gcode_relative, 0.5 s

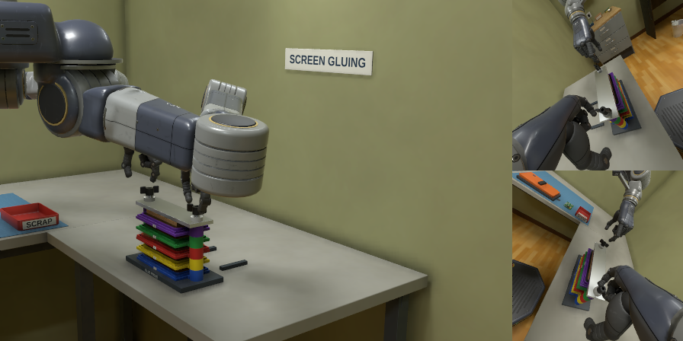R 334 -137 186, 0 0 -100, 26 97 0, 43, tips 15 8 119, 15 87 120, 6 44 74, -10 40 66, -22 40 59. L 367 141 185, -1 0 -100, -26 97 0, 42, tips 15 -7 119, 15 -86 120, 6 -44 74, -10 -40 66, -22 -39 59. Base. Camera -307 -1133 500, 61 77 -20, 79 -62 2

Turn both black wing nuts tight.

T1 G91 G1 X0.0 Y0.9 Z-14.9 A0.0 B0.0 C0.0 S42.7
T2 G91 G1 X0.1 Y-0.6 Z-14.7 A-0.1 B-0.6 C0.0 S42.3
